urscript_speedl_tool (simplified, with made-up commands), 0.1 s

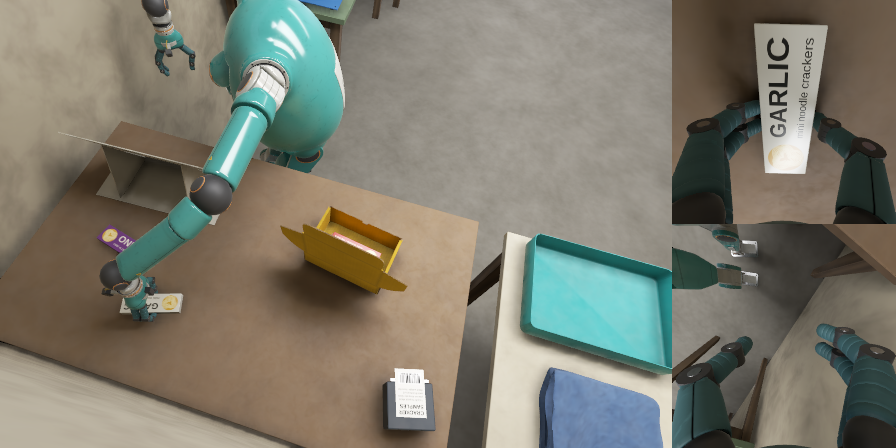R -508 987 1144, 1 100 -1, -96 1 -28, 71, tips 0 -44 145, 12 43 146, -12 44 147. L -476 1130 327, -2 100 -1, 0 1 100, 50, tips 0 37 145, 12 -30 147, -12 -30 146. Base. Camera 1146, 5 88 47, 100 -5 0

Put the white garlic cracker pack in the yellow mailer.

right: speedl(in_tool([0.000, 0.000, 0.000, 0.00, 0.00, 0.00]), a=5)
right: rq_move(111)
right: set_thumb([0.000, 0.000, 0.000])
right: set_index([0.000, 0.000, 0.000])
right: set_middle([0.000, 0.000, 0.000])
left: speedl(in_tool([0.001, 0.000, -0.070, 0.00, 0.00, 0.00]), a=5)
left: rq_move(183)
left: set_thumb([0.000, 0.000, 0.000])
left: set_index([0.000, 0.000, 0.000])
left: set_middle([0.000, 0.000, 0.000])
set_base([0.000, 0.000, 0.00])
